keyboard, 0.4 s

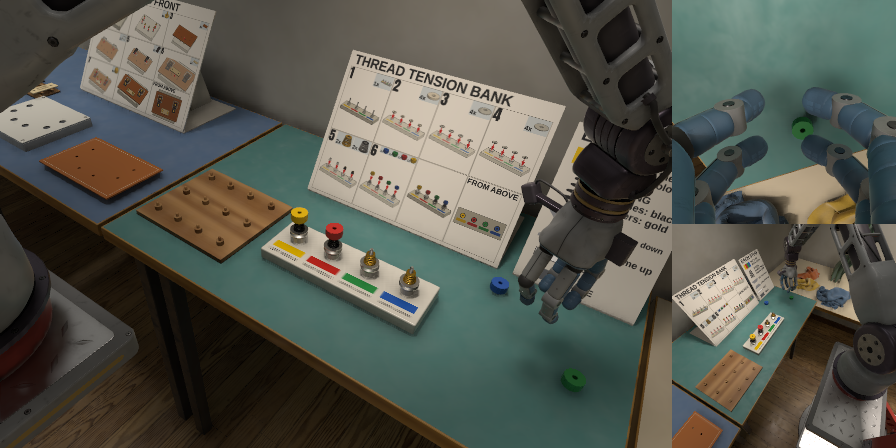R 310 443 426, -1 100 1, 81 1 58, 24, tips 18 -20 147, 18 20 147, -18 20 146, -18 -20 146. Base. Camera 575, 4 62 79, 100 -6 0

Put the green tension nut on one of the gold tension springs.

> d50 f43 s33 q26 x1
